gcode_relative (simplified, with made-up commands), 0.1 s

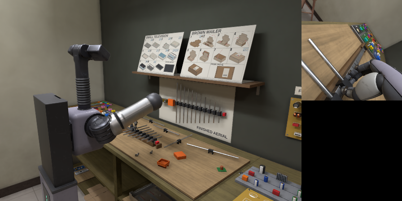R 446 152 63, 2 4 -100, -3 100 4, 11, tips 12 27 105, 20 51 105, 5 50 105, -9 37 47. Base. Camera -330 -981 572, 62 75 -22, 77 -63 0

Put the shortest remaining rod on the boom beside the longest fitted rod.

G91 G1 X0.1 Y0.1 Z0.9 A0.0 B0.0 C0.0 S9.6
M100 (thumb) 0.0 -6.1 1.0
M100 (index) 0.2 3.0 -0.1
M100 (middle) 0.1 4.1 1.0
